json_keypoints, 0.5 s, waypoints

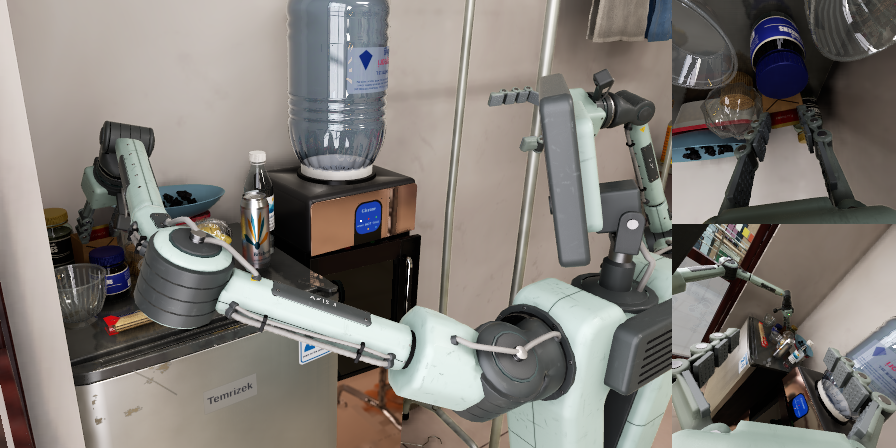R 362 -108 304, 35 94 -7, 86 -29 43, 116. L 730 488 109, 64 11 -76, -16 99 1, 40. Camera -274 661 467, 78 -52 -35, -55 -83 1
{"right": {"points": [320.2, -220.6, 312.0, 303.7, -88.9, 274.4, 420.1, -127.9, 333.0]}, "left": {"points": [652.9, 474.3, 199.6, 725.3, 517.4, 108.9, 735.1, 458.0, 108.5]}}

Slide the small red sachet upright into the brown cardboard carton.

{"left": {"points": [653.1, 474.2, 200.4, 724.1, 524.6, 109.7, 736.4, 450.5, 109.3]}}
